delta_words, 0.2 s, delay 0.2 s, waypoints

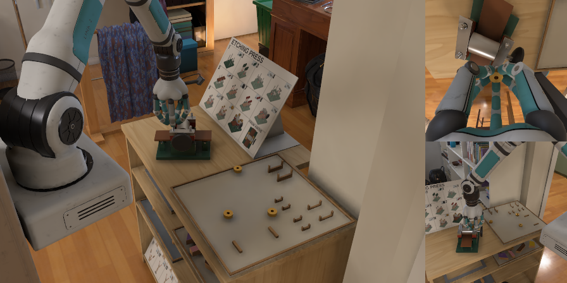R -131 695 1176, 0 100 0, -52 0 -86, 20, tips 0 -18 146, 17 -5 146, 11 15 147, -10 14 146, -17 -6 146. Base. Camera 842, 0 55 83, 100 1 0

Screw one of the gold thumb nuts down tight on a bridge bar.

R right 1 down 9 away 1 close 14t500512493i482504490m487485489r512485489l518507489 B500500500
